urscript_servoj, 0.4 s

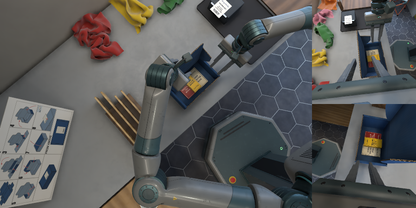R joints 77 17 -81 94 87 -75 -27, 575 84 834, -8 38 -92, 98 21 1, 36. L joints 84 55 -71 98 105 -81 -34, 635 254 977, 10 -47 -88, -98 -22 1, 60. Torso joints 625. Base. Camera 492 464 1858, 9 -6 -99, -52 -85 0
servoj([1.3390, 0.2925, -1.4194, 1.6460, 1.5246, -1.3104, -0.4757]) # right
rq_move(183) # right
servoj([1.4670, 0.9535, -1.2388, 1.7064, 1.8305, -1.4083, -0.5985]) # left
rq_move(135) # left
set_torso([0.625])
set_base([0.000, 0.000, 0.0000])

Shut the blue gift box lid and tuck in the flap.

servoj([1.3199, 0.3031, -1.4205, 1.6486, 1.5166, -1.2927, -0.4800]) # right
servoj([1.4748, 0.9292, -1.2451, 1.7089, 1.8097, -1.4134, -0.5716]) # left
set_base([0.000, 0.000, 0.0002])
